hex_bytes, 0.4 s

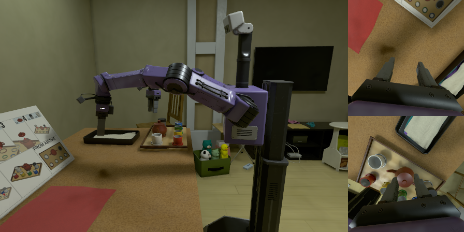R -131 227 1163, -7 100 -5, -62 0 79, 42. L -324 250 826, -13 99 -5, -32 0 95, 60. Base. Camera 410, 0 22 98, 100 1 0

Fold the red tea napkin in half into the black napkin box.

8008008008008008008CE8027FA7FB8008008005DF800800AC6
